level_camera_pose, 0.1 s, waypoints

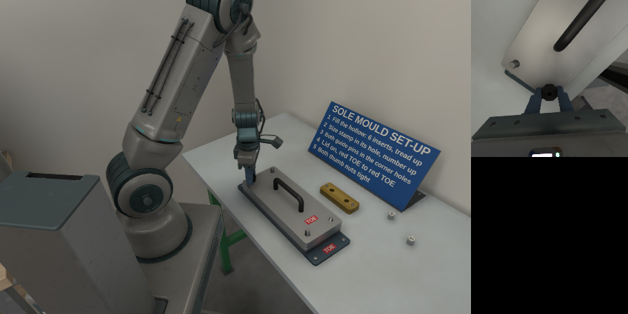R -5 636 750, 0 100 0, -24 0 -97, 30. Base. Camera 711, -5 59 80, 100 9 0
R499659438500600500476500403030 B500500500

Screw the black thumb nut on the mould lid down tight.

R499659437500600500477500403042
